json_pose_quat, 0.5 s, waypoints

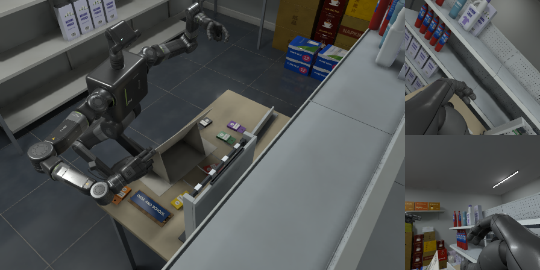R 411 -378 340, 2 95 -32, 66 23 72, 34, tips 15 22 125, 24 71 125, 6 72 126, -10 41 66, -21 39 59. L 417 306 487, 47 -84 -27, -83 -52 18, 63, tips 15 -7 124, 24 -85 125, 7 -86 125, -10 -40 66, -21 -39 60. Base. Camera 944 -1032 1279, -29 64 -71, 91 42 0
{"right": {"position": [0.411, -0.378, 0.340], "rotation": [0.198, -0.288, -0.759, -0.550], "gripper": 0.034, "thumb": [0.015, 0.022, 0.125], "index": [0.024, 0.071, 0.125], "middle": [0.006, 0.072, 0.126], "ring": [-0.010, 0.041, 0.066], "little": [-0.021, 0.039, 0.059]}, "left": {"position": [0.417, 0.306, 0.487], "rotation": [0.355, 0.722, -0.335, 0.490], "gripper": 0.063, "thumb": [0.015, -0.007, 0.124], "index": [0.024, -0.085, 0.125], "middle": [0.007, -0.086, 0.125], "ring": [-0.010, -0.040, 0.066], "little": [-0.021, -0.039, 0.060]}, "base": [0.000, 0.000, 0.000]}

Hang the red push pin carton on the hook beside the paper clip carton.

{"right": {"position": [0.412, -0.375, 0.341], "rotation": [0.198, -0.289, -0.759, -0.549], "little": [-0.021, 0.040, 0.059]}, "left": {"position": [0.418, 0.309, 0.485], "rotation": [0.357, 0.722, -0.334, 0.490], "gripper": 0.064, "index": [0.024, -0.086, 0.125], "middle": [0.007, -0.086, 0.126]}, "base": [0.032, 0.046, -0.237]}
